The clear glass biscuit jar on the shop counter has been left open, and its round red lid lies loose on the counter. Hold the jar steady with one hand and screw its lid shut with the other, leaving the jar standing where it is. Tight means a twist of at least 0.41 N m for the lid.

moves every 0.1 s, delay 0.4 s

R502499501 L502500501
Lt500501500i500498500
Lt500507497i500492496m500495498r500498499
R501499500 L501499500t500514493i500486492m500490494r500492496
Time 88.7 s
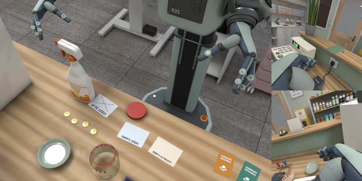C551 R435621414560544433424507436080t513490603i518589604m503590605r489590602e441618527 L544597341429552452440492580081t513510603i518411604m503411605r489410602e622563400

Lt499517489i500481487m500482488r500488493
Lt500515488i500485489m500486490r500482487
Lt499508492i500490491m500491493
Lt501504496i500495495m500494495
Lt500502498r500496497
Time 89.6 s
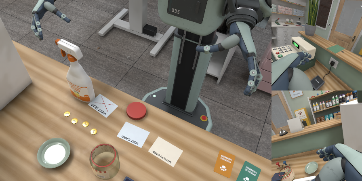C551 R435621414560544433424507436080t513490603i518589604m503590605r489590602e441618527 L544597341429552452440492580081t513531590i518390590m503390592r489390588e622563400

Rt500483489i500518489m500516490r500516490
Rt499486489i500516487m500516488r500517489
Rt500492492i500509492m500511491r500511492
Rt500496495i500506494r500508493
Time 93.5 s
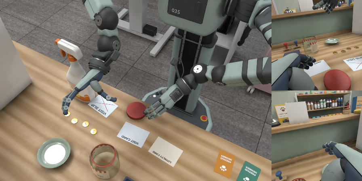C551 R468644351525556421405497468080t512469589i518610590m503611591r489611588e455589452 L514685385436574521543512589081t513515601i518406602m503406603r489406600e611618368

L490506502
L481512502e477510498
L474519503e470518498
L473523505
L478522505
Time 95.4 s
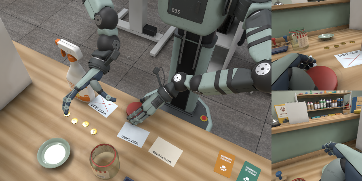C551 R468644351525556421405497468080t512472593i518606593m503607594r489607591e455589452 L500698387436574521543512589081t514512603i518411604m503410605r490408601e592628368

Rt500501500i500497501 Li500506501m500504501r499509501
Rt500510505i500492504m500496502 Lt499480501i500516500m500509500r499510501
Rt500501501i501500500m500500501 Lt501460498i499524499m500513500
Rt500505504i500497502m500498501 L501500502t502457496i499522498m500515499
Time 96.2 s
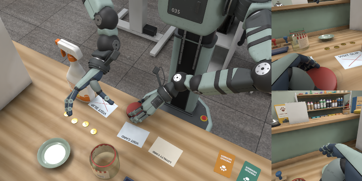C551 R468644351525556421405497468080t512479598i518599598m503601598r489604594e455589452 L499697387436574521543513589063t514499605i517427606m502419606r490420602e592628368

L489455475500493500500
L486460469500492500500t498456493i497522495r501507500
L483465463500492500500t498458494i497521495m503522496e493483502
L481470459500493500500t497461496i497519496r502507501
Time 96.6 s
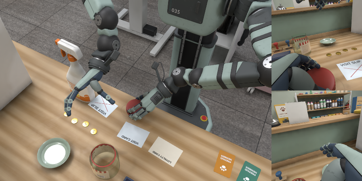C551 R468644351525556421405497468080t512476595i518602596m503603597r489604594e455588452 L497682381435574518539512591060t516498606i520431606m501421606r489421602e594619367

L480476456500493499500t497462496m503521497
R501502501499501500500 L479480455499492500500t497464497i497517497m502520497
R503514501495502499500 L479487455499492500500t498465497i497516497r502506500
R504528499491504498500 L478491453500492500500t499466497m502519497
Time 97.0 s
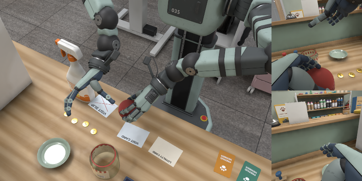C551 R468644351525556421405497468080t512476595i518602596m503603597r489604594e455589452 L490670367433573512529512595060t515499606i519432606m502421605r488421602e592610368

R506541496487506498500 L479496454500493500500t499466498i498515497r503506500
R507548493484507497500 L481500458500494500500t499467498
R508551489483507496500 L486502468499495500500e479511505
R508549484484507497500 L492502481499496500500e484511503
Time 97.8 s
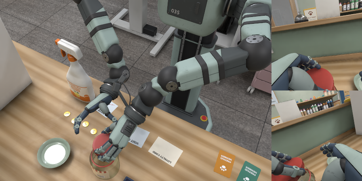C551 R471670345516529406402496482080t512476595i518602596m503603597r489604594e461610438 L475665332433574499511512599060t513499606i519432606m503421605r489421601e576611372

R503513480
R502507487500500500500
R501502494 Lt501467498i497514497r503507501
L500499502
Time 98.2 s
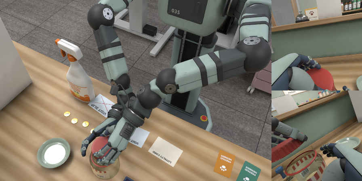C551 R475684333514521403401496485080t512476595i518602596m503603597r489604594e474627429 L475665331433574498511512599060t513500606i519432606m504421606r489421601e576611372

hold
hold
R500499501t500502501i500499501m500498501r500498501
Rt500505504i500495504m500495504r500494504
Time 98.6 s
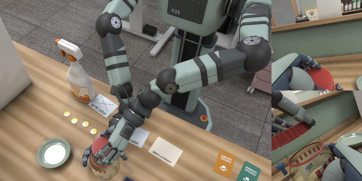C551 R475686329514521403401496485080t512476595i518602596m503603597r489604594e477631428 L475665332433574498511512599060t513500606i518432605m504422605r489420602e576611372

Rt500508505i500492506m500491506r500491506 Lt500468499i498514498m500517498r503506501
Rt501500501i500489507m500489507r500489507
Rt501497498i500488506m500488505r500489505
Ri500497501m500488503r500489503 Lt500466498r502505500
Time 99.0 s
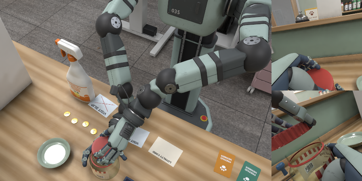C551 R475686329514521403401496485080t512477596i518601597m503601598r489602595e477631428 L475665331433574498511512599060t514500606i518432605m504422605r489421602e576611372

Rt500498498m500488501r500489501 Lt501463497i499516497m501518497
Rm500489500r500489500 Lm501519497
Rt499507503i500491503m500501500r500497500 Lt501462496i499517497r501506500
Ri500492503r500501500 Lt500462496
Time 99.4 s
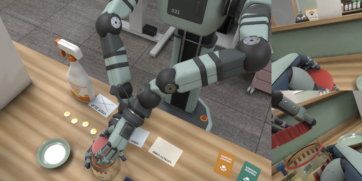C551 R475686329514521403401496485080t513477596i518593603m503588605r489588602e477631428 L475665332433574498511512599060t514500606i517432605m503422605r491420602e576611372

Ri500494502
R500500501t499507503m500500499r500499500 Lt499464497i499516497
R500501501 Lt498466497
R501502501
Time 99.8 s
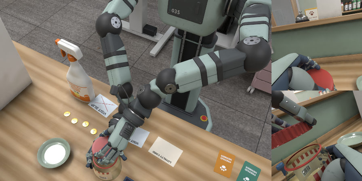C551 R475686329514521403401497485080t513479597i518588605m503583606r489582602e477631428 L475665332433574498511512599059t515499606i517432605m503422605r491421602e576611372

R500503501
Lt498467498i499514498m502518498
hold
hold
L499500498500500501500
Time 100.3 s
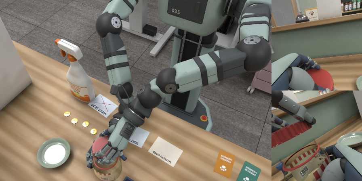C551 R475687329514521403401497485080t513478596i518588604m503583605r490581602e477631428 L475665332433574498511512599059t515499606i517433605m503422605r491421602e576611372

L498502496500500502500
L498508496499500502500
Rt498509505i499499501m500500501 L499513497499500502500t497466497i499515497
L499514499
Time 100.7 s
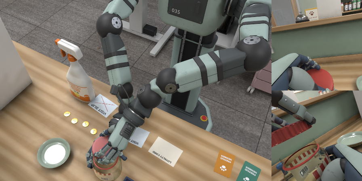C551 R475687329514521403401497485080t514477596i519588604m503583605r490581602e477631428 L475665332433574498511512599059t515499606i517433606m503422605r491420602e575611372

L500511500
Rt497506502r500498501 L500508501
Rt497504502i500498501r500497501 L501506501t499467498i499514498r500506501
Rt496504502 L500505501
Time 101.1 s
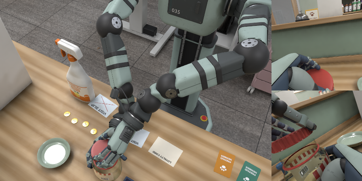C551 R475687329514521403401497485080t514479597i518589604m503583605r490582602e477631428 L474669330430572498511513599059t514499606i517433606m503422605r491420602e575615372

Rr500498500 L500505501
L501503501500504500500t499469498i499513498
L501502501500508500500m501517498
Rt498505502 L501502502500512500500t497470498r501505500
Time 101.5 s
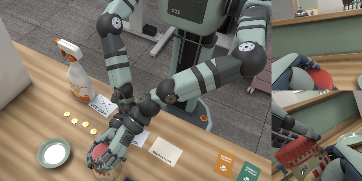C551 R475687329514521403401497485080t514480598i518589604m503584606r490582602e477631428 L474672330430572498511513599059t513499606i517433606m503422605r491420602e574616372

Rr500498500 L501502502500517499500
L501502502500526499500t495471499i499512498
Rr500497501 L501502502500535500500
Rt499505502i499497501m500499500 L501502502499538500500
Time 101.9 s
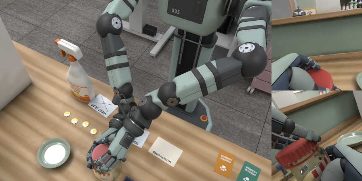C551 R475687329514521403401497485080t513480598i518589604m503583606r490582602e477631428 L474673330430571505520513597058t516498606i517433606m503422605r491420602e576617371

Rt499505502i499496501 L502502502499533500500
Rt500506502i500495501 L501502502499526500500t494468498i500513498r501506501
Rt499507503i500495502m500498500 L501501503500517500500
Rt499508503m500497500 L502501503
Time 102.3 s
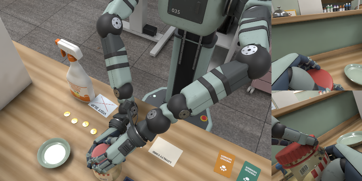C551 R475687329514521403401496485080t513481599i518589604m503583606r490582602e477632428 L474673331437571530555513583059t516499606i517433606m503422606r491421602e576620371

Ri499496501
Rt499509503i499494502 Lt493469498r500505500
Rt499509503i499493502m500496500r499496501 Lt495472499i499511498m501516498r500504500
Rt500509503i500493502 L501501503499501500500t497487501i500505500m501507500r500502500
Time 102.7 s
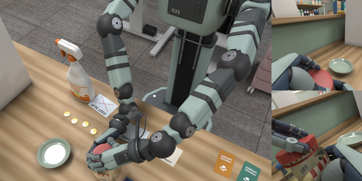C551 R475687329514521403401496485080t513483599i518588605m503583605r490582603e478632428 L475673331450572548578513561059t516499606i517433606m503422606r491421602e567626375

Rt500510503i500491502m500496500r499495500 L501500503499502500500t501500500i500499500m500500501r501500500
Rm500495500r500496500 L501500503500502500500t500501500m500499500r500499500
Rt500511503i499491502r500496500 Li500499500
Rt499512504m500494501r500494501 Lt499500500i500499500m500500499r500499500
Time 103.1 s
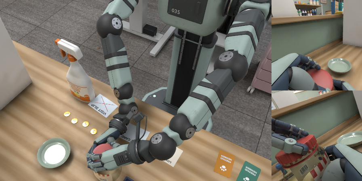C551 R475687329514521403401496485080t513485600i518588605m503582605r490582603e478632428 L475673331450572548578513561059t516499606i517433606m503422606r491420602e567626375

Rt499513504i499490503 Lt499501500i500497500m500499500r500498500
L500500503499494500500t498506499i500492500m500495500r500494500
Rt499515504i500488503m500493500 L500500502499487499500t497513495i500483499m501490500r500493500
L502499501498479497500t497516492i500478497m500489498r499489498
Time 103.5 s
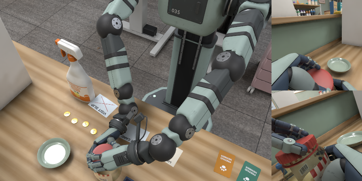C551 R475687329514521403401496485080t514486600i518586605m503582605r490582602e478632428 L475673331451572549579513560063t517502606i518432606m503420606r491419602e566627376

Rt497516503i500486503m500492500 L502499501498471495500t496514493i500472491m500490497r499490497
Rt497517503i499485503 L501498501498467494500t499508496i500487495r499494497e509480498
Rt496518503i499484503m500491500r500493501 L501498501498466493500t500502499i500496498r499498499
Rt496518502i499483503m500489500 L501499501499466493500t501499501i500503502
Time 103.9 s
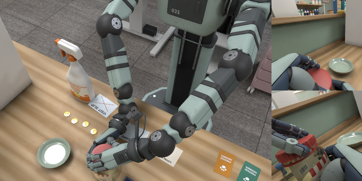C551 R475687329514521403401496485080t515486601i518587605m503582606r490581603e477632428 L475673331446573542571513569079t515509604i518421606m503413606r491413602e573620372

L500498501499466494500t502498502i500503502
Rt496520503i500483504m501488500 L500499501500466494500t500497502m500501500
L500498500501465494500
Rt496521503i500481504m501487500 L500499501502469495500t499497501
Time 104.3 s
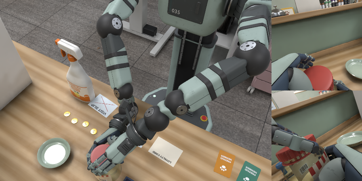C551 R475687329514521403401496485080t514488603i518587605m503583606r490582603e478632428 L475673330440579513533510594081t513519598i518404600m503405603r489405599e573612372

L501500502502476496500
Rt496524503i499479504 L502500502502482497500
L501499501502484498500
Rt496527503i499478503 L498497501502485499500e463519542
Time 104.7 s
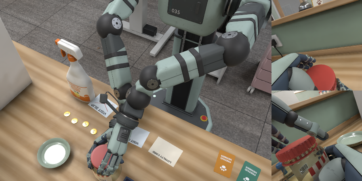C551 R475687329514521403401496485080t514488602i518587605m504582606r490582603e477632428 L475673329447584485485508599081t513516600i518406602m503406603r489405600e556613382

L498497503501488499500e466519545
Rt497528503i499478503m500487499r499492501 L503502503501490498500e478511531
Rt497529503i499478503m500486500 L506502501501490498500e493503512
Rt498530503i499477503 L509502499502489498500
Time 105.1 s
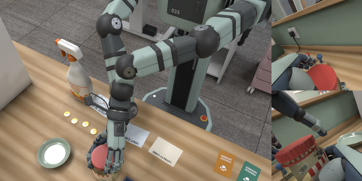C551 R475687329514521403401496485080t513487602i518586605m504582606r490581603e477632428 L475673329456586475460506591081t513515601i518406602m503406603r489405600e542618395

Rt498531503m500485500 L507500500501493499500
L504499501500497500500
hold
hold
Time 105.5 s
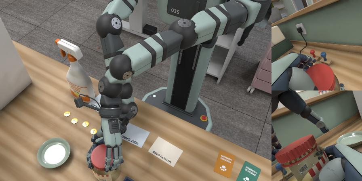C551 R475687329514521403401496485080t513487602i518585605m504582606r490581603e478632428 L475673329463588470445505583081t513515601i518406602m503406603r489405600e536620403

hold
hold
L503499502
L504498502
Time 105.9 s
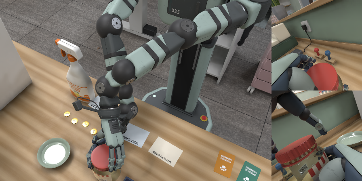C551 R475687329514521403401496485080t513487602i518585605m504582607r490581603e478632428 L476673329464588469443505582081t513515601i518406602m503406603r489405600e536620403

Rt498532503i500475503m500485499r500491501 L504498502
L504499501
hold
hold
Lt500498501i500504502m500502501r500503501
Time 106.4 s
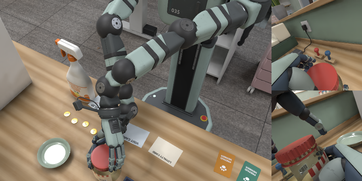C551 R475687329514521403401496485080t513487602i518585605m504582607r490581603e478632428 L476673329464588469443505582081t513515601i518406602m503406603r489405600e536619404

Lt500495502i500507503m500505502r500506502
Lt500492503i500510503m500509502r500509502
Lt500490503i500511502m500511502r500510502
Lt500492502m500507501
Lt500494501i500501500m500506500r500506500
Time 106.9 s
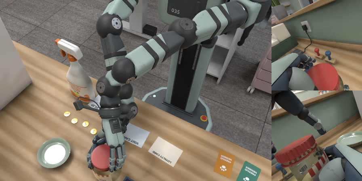C551 R475687329514521403401496485080t513487602i518585606m504581607r490581604e478632428 L476673329464588469443505582081t513514601i518408603m503407603r489407600e536619404

Li500499500m500505500r500505500
Rt499532503 Lt500496500m501500500
Lt500488501i500509501m500503500r500504500
Lt501469499i499520501m500509500
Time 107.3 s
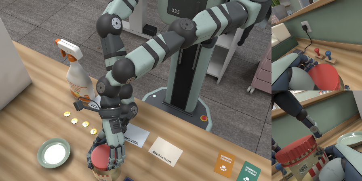C551 R475687329514521403401496485080t513487602i518585606m504581607r490581604e478632428 L477673329464588469442505582074t513504604i518417605m503417605r489417602e536619404

Lt502454492i499530500m500517499
Lt503454491i498529499m500517499r501508500
L501499502500502501500i498529499m501519499e503502494
L501499501500509501500t502458491i498523499e512503481
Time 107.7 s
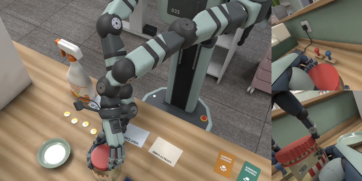C551 R475687329514521403401496485080t514487602i518585606m504581607r490581604e478632428 L477673329464588469443505582071t513500605i518417605m503417605r489422602e536619404

L502500501501515500500m502520498r501509500
L505501501501519499500t502457490
L505502501501523500500
L505502500501525500500
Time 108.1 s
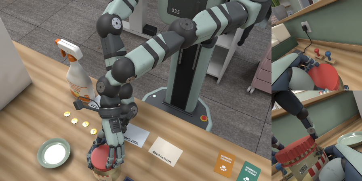C551 R475687329514521403401496485080t515487602i518585606m503581607r490581604e478632428 L476673329463588469445506583065t514497605i519423606m502416605r489421602e537620400

L504502500501528499500t499457490i498524498r502509500
L502502500501534499500t498460492i498522499
L501502499501538499500t496466495i498518500m502518499r502508500
L501502499501540500500t496467495m502517499
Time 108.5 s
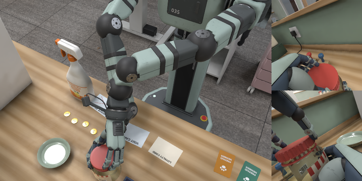C551 R475687329514521403401496485080t515487602i518585606m503581607r490581604e478632428 L477673329456588481471506595064t516497605i519422606m502416605r489422602e554618383

L500502499501540500500t496463494i498520500m502518499
L499502499501540499500t497460492i498522499m502520498
Rt497533503i499476503r500492501 L499503499500537499500t498458491r502509500
L499503500500531499500i498522499
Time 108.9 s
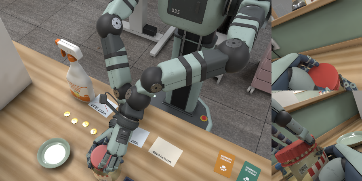C551 R475687329514521403401496485080t515487602i518585606m503581607r490581604e478632428 L477673329453588504519506598065t515497605i519422606m502416605r489422602e570616373

L499502501500521499500t498459491i497521499
L499502502500510500500t498460492
hold
hold
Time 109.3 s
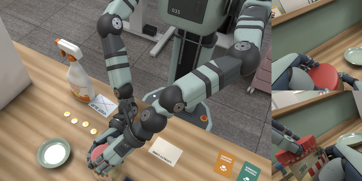C551 R475687329514521403401496485080t515487602i518585605m503581607r490581604e478632428 L477673329462588528566505575065t514497605i519423606m503417605r489422602e568617374

L500501502499501499500t498472497i498513500m502513499r501506500
Lt499490500i499505500m501505500r500502500
Rt496533503i500476503r500493501 L500500503499502499500t500501500i500499500m500499500r500499500
hold
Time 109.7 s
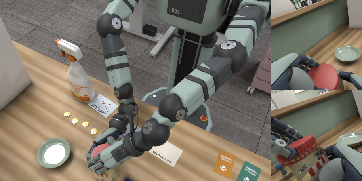C551 R475687329514521403401496485080t514487602i518585605m503581607r490581604e478632428 L477673329465588533576505565065t513498605i519423606m503417605r489422602e565619376

Lm500499500r501499500
L500501502500498500500t500500501i500500501r501499500
L500501503500490500500t500502500i500498500m500498500r501497500
L500501504500480500500t500508499i499492499m500493499r500491500
